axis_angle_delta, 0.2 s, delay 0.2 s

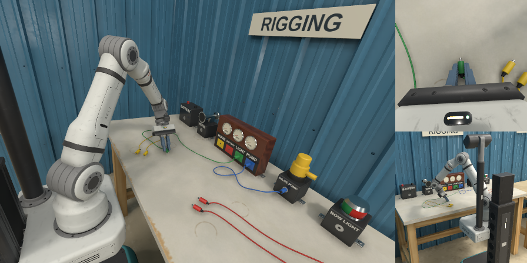R 440 186 17, -2 -53 -85, -100 3 0, 13. Base. Camera 81 -526 497, 55 72 -42, 82 -55 13

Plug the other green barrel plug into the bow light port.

position: 0.9 -2.8 5.6; rotation: 0.03 -0.02 1.00 6.8; gripper: 0.0
